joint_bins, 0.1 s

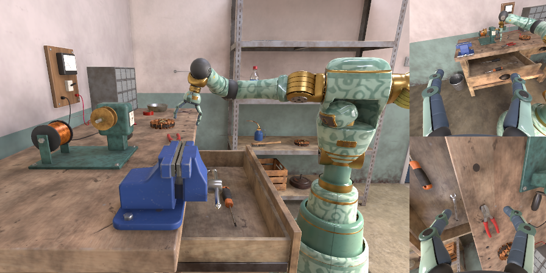R joints 124 103 -99 100 -109 104 -112, 267 -523 1001, 7 -28 -96, 25 -93 29, 68, tips 0 -40 97, 0 39 97. L joints 47 33 11 125 -71 88 -111, 331 123 1152, 21 -96 -21, -97 -18 -17, 83, tips 0 50 96, 0 -49 97. Torso joints 338. Camera 992 -191 1162, -90 -33 -27, -34 94 0

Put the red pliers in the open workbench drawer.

124 131 131 118 125 131 105 212 128 128 128 128 128 128 128 128 128 128 128 128 128 255 128 128 128 128 128 128 128
